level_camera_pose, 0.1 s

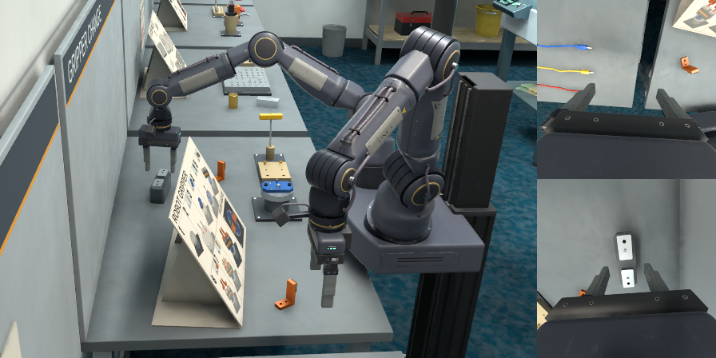R -271 833 1772, 0 100 0, -100 0 6, 62. L 132 714 1052, 0 100 0, -11 0 99, 110. Base. Camera 921, 2 43 90, 100 -5 0
R432708693500600500400500506062 L533679513500600500489500599110 B500500500

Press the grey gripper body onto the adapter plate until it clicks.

hold
